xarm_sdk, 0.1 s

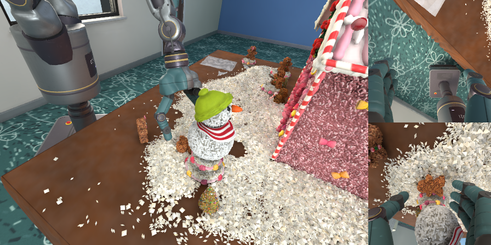R 653 -681 855, 12 -35 -93, 94 34 0, 127, tips 0 -78 232, 37 78 235, 0 77 234, -37 78 235. L 715 266 1084, 0 0 -100, 0 -100 0, 202, tips 0 120 232, 37 -117 234, 0 -117 234, -37 -117 234. Camera 528 -1197 1307, 17 76 -62, 98 -17 6
right.set_servo_cartesian([652.7, -680.8, 855.1, -179.8, 22.0, 110.1])
right.set_gripper_position(533)
right.move_thumb(0.0, -78.3, 231.9)
right.move_index(36.8, 78.0, 234.9)
right.move_middle(0.0, 76.6, 234.3)
right.move_ring(-36.8, 77.8, 234.9)
left.set_servo_cartesian([715.0, 266.3, 1084.0, -179.9, 0.1, 0.1])
left.set_gripper_position(850)
left.move_thumb(0.0, 119.5, 231.8)
left.move_index(36.8, -116.9, 234.5)
left.move_middle(0.0, -116.9, 234.5)
left.move_ring(-36.8, -116.9, 234.5)

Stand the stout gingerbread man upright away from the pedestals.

right.set_servo_cartesian([659.3, -687.2, 827.8, -179.6, 21.7, 110.7])
right.set_gripper_position(502)
right.move_thumb(0.0, -74.4, 232.0)
right.move_index(36.9, 74.8, 234.9)
right.move_middle(0.0, 71.6, 234.3)
right.move_ring(-36.9, 74.6, 234.9)
left.set_servo_cartesian([715.3, 266.0, 1083.8, -180.0, 0.1, 0.0])
